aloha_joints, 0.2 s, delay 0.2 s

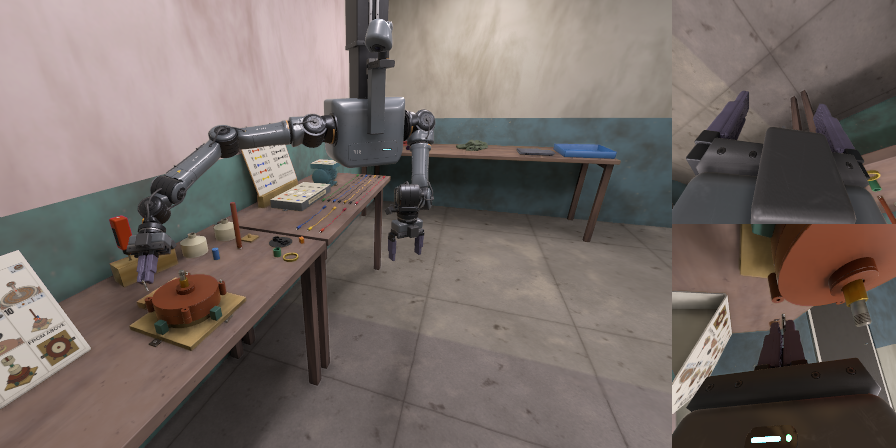R joints 41 90 -71 58 -13 25 92, 461 -827 938, 74 -12 -66, 18 98 4, 8. L joints 24 -10 -41 89 21 -115 26, 461 -44 867, 0 0 -100, 7 -100 0, 94. Torso joints 407. Base. Camera 1300 -553 1374, -88 28 -38, 31 95 -3
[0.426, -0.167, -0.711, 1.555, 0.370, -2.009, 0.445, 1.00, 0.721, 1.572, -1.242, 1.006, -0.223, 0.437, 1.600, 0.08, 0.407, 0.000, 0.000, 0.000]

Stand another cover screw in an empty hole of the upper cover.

[0.426, -0.167, -0.711, 1.555, 0.370, -2.008, 0.445, 1.00, 0.684, 1.558, -1.275, 1.006, -0.122, 0.417, 1.619, 0.00, 0.407, 0.000, 0.000, 0.000]
